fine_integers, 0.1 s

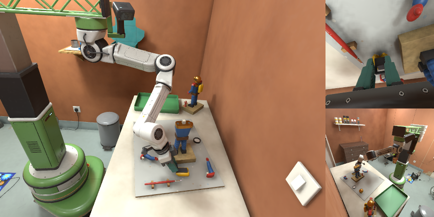R 713 -420 58, 47 -4 -88, 8 100 0, 24. Base. Camera 568 -935 699, 12 84 -53, 99 -10 6
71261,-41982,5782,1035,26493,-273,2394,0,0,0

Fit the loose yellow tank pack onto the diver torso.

71219,-41930,7150,776,26674,-339,0,9,-5,-1
